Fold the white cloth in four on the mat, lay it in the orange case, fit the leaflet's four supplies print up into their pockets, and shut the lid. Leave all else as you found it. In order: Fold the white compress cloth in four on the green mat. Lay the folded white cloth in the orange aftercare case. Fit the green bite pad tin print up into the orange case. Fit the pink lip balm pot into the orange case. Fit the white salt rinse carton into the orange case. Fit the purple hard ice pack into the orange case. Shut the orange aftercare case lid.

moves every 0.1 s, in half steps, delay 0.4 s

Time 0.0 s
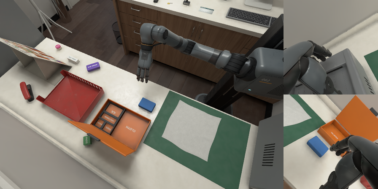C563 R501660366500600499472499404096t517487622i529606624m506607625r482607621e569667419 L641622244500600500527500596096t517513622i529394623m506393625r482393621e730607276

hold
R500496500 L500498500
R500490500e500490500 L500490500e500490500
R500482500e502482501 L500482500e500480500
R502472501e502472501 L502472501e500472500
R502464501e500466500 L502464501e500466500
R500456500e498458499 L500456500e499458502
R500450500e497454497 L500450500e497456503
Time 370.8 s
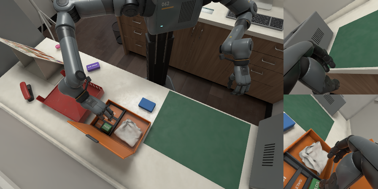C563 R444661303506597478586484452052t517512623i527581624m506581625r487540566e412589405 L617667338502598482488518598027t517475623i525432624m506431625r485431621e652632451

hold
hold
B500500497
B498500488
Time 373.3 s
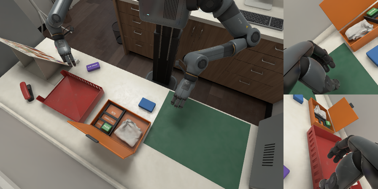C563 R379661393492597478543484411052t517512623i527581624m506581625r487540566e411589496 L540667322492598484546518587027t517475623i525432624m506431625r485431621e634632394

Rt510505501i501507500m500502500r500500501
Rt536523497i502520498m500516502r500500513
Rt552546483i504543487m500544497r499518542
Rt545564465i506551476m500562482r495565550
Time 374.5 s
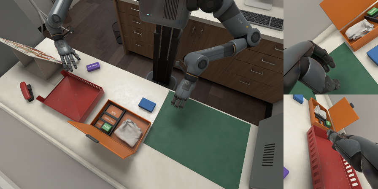C563 R379661393492597479543484411028t563599576i533638601m506650605r479639603e411589495 L540667322492598484546518587027t517475623i525432624m506431625r485431621e634632394

Rt472464495i497465496r503458450
Rt482479496i499485496r500491471
Rt490494495i500497499m500498493
R501500498t490497495m500499494r500500497
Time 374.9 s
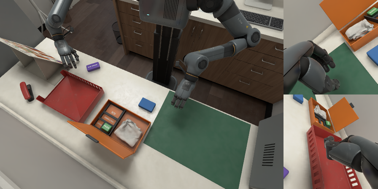C563 R379661393492597479543484411000t553581586i527584628m506571617r484582618e411589495 L540667322492598484546518587027t517475623i525432624m506431625r485431621e634632394

R509502482498504499500t490497496i500505502
R523504459497510497500t490497495
R541508431495518496500t491497496
R552512409493524494500t491497495i501509504
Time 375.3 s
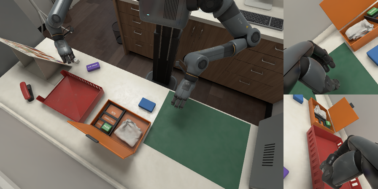C563 R379661393492597479543484411000t535548586i523539620m506544578r487540568e411589495 L540667322492598484546518587027t517475623i525432624m506431625r485431621e634632394

R551510411493524496500t491496496
R545506424493520496500t491496495
R539504437493516496500t492496496
R539504438491516495500t497499497i500503501
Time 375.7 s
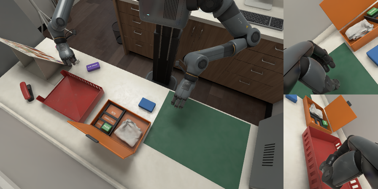C563 R385663382492597477534481408000t535547586i522535618m506544575r487540567e409587489 L540667322492598484546518587027t517475623i525432624m506431625r485431621e634632394

R543504433490516497500t498500499
R547504426490518497500t498501499i500501501
R547502418490522497500
R553502405490526497500t499501499i500499500
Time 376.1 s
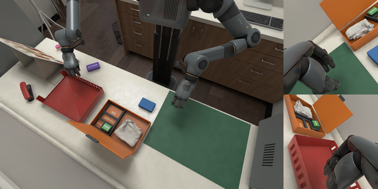C563 R392664368492596475521477405000t527543581i523544622m506544575r487540567e406590483 L540667322492598484546518587027t517475623i525432624m506431625r485431621e634632394

R560502397488530497500i500501500
R567502393488530497500t499502499i500501500
R570502391488530497500i500501500
R571502392488530499500i500499500
